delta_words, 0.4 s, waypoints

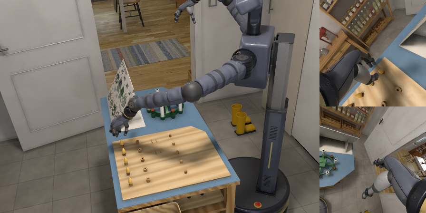R 104 680 2013, 0 100 0, -93 0 36, 96, tips 15 -12 123, 21 106 124, 4 106 125, -13 107 122, -28 104 102. L -290 1066 1423, 0 100 0, 100 0 -8, 27, tips 15 -26 124, 24 -68 125, 6 -68 125, -10 -40 66, -21 -39 59. Base. Camera 1161, -4 54 84, 100 8 0

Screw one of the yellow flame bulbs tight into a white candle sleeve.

R right 0 L left 5 down 46 away 1 tipaway 0 close 1t500500500i500500500m500500500r500500500l500500500 B500500500
